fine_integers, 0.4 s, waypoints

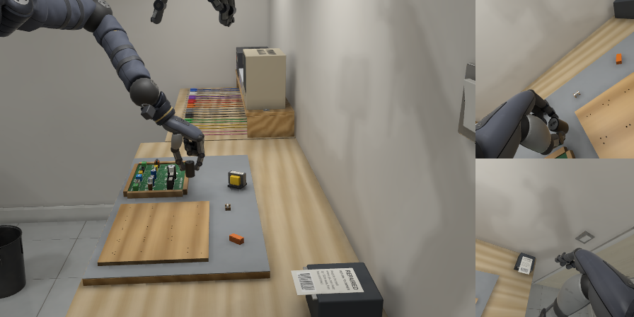R 591 12 528, 0 0 -100, 100 0 0, 96, tips 15 -12 123, 21 106 124, 4 106 125, -13 107 122, -28 104 102. L 415 417 119, 0 0 -100, -95 -31 0, 11, tips 15 -28 124, 15 -64 125, 7 -44 68, -10 -40 60, -21 -39 55. Camera 878 -753 585, -26 91 -34, 96 27 -2
59124,1171,52801,-22206,-22207,9,9600,1495,-1202,12307,2110,10563,12425,395,10632,12533,-1254,10667,12163,-2815,10435,10223,41473,41665,11906,-25419,18408,-51,1079,1516,-2837,12439,1538,-6410,12548,656,-4422,6827,-987,-3985,6021,-2066,-3910,5474

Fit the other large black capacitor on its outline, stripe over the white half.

59127,1216,52808,-22215,-22212,13,9600,1492,-1200,12307,2113,10562,12425,393,10631,12533,-1256,10666,12164,-2816,10434,10224,35267,49935,11938,-25437,18437,-47,0,1528,-3563,12306,1623,-5728,12375,655,-4421,6566,-983,-4120,5822,-2068,-4011,5297
